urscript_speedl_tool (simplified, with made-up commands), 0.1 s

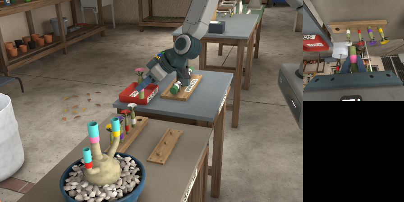R -54 419 1022, -71 67 22, -30 -1 -95, 20. Base. Camera 620, -2 42 91, 100 4 0

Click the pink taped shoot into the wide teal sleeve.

speedl(in_tool([-0.081, 0.213, -0.084, 0.00, 0.00, 0.00]), a=5)
rq_move(255)
set_base([0.000, 0.000, 0.00])
